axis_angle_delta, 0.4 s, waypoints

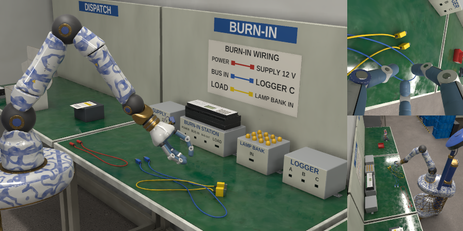R 591 -161 936, 64 -33 -70, 8 -87 48, 24, tips 0 -20 147, 17 10 147, -17 10 147. Base. Camera 127 -1620 1572, 26 92 -30, 96 -28 0

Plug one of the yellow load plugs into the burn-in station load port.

position: 7.1 0.4 -6.8; rotation: -0.05 -0.75 -0.66 29.4; gripper: 2.4; index: 0.0 0.0 0.0; middle: 0.0 0.0 0.0
base: 0.0 0.0 0.0
